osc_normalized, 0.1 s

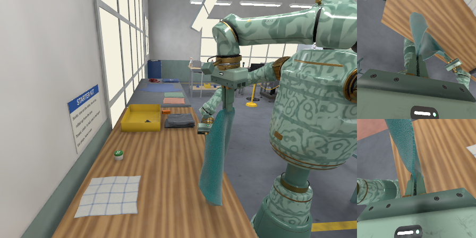R 434 -100 1038, 8 72 -69, 99 -10 1, 3. L 465 194 1342, -12 -5 -99, 36 -93 1, 4. Base. Camera 665 749 1518, -8 -93 -36, -100 8 2

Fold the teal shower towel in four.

[0.000, 0.000, 0.000, 0.000, 0.000, 0.000, 1.00, 0.000, 0.000, 0.000, 0.000, 0.000, 0.000, 0.97, 0.000, 0.000, 0.000]
